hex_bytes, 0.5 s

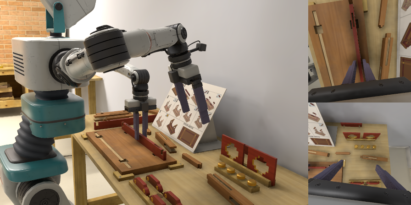R 133 256 958, 29 95 10, 33 0 -94, 128. L -53 442 1266, 0 100 0, 89 0 46, 25. Base. Camera 494, 0 22 97, 100 -1 0

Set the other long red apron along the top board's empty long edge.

80080080080080080000088382A6778037FD757CE8800800800
